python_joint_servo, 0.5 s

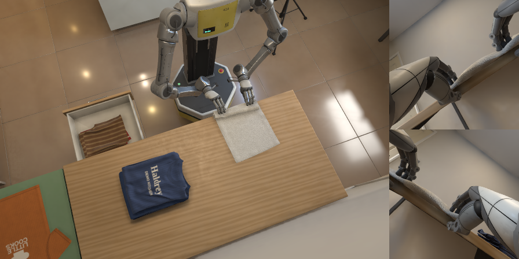R joints 36 30 -111 89 -68 -100 127, 476 -70 804, 89 10 -44, 43 9 90, 26, tips 15 30 134, 25 72 135, 6 72 135, -11 73 131. L joints 8 35 -71 92 -92 -67 123, 479 105 802, 87 -8 -49, -48 8 -87, 26, tips 15 -31 134, 25 -74 135, 6 -73 135, -11 -71 132. Torso joints 773. Base. Camera 1081 -469 2459, -31 11 -94, 33 94 0
right.servo_j([0.623, 0.532, -1.932, 1.554, -1.193, -1.746, 2.215])
right.gripper.move(0.026)
right.move_thumb(0.015, 0.030, 0.134)
right.move_index(0.025, 0.072, 0.135)
right.move_middle(0.006, 0.072, 0.135)
right.move_ring(-0.011, 0.073, 0.131)
left.servo_j([0.141, 0.608, -1.232, 1.600, -1.611, -1.172, 2.146])
left.gripper.move(0.026)
left.move_thumb(0.015, -0.031, 0.134)
left.move_index(0.025, -0.074, 0.135)
left.move_middle(0.006, -0.073, 0.135)
left.move_ring(-0.011, -0.071, 0.132)
torso.move(0.773)
base.move(0.000, 0.000, 0.000)

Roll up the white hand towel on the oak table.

right.servo_j([0.623, 0.532, -1.932, 1.553, -1.192, -1.745, 2.215])
right.gripper.move(0.025)
right.move_thumb(0.015, 0.029, 0.134)
right.move_index(0.025, 0.070, 0.135)
right.move_middle(0.007, 0.070, 0.135)
right.move_ring(-0.011, 0.072, 0.131)
left.servo_j([0.142, 0.603, -1.238, 1.575, -1.652, -1.199, 2.171])
left.move_thumb(0.015, -0.029, 0.134)
left.move_index(0.025, -0.072, 0.136)
left.move_middle(0.006, -0.071, 0.135)
left.move_ring(-0.011, -0.072, 0.131)
